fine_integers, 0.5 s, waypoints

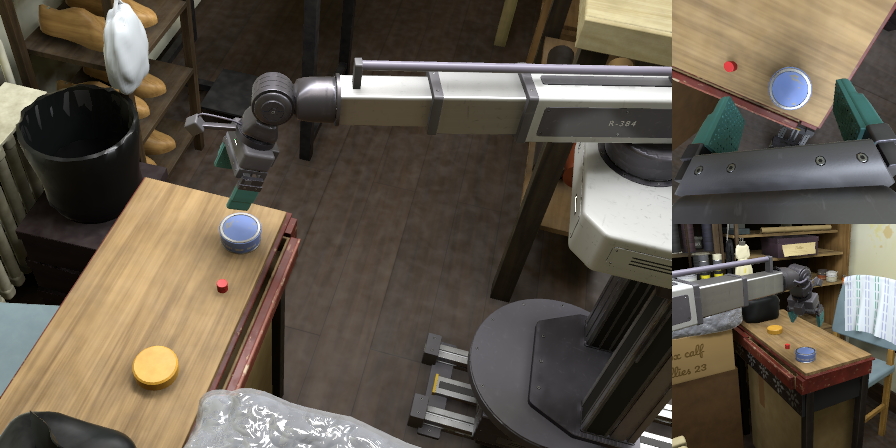R 732 241 892, 33 21 -92, 54 -84 0, 94. Base. Camera 378 1075 1796, 13 -66 -74, -96 -26 6
73249,24099,89158,-28504,-8306,-5877,9400,0,0,0

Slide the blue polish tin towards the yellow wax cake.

73236,24088,76148,-28421,-8282,-6082,9400,-14,1,0
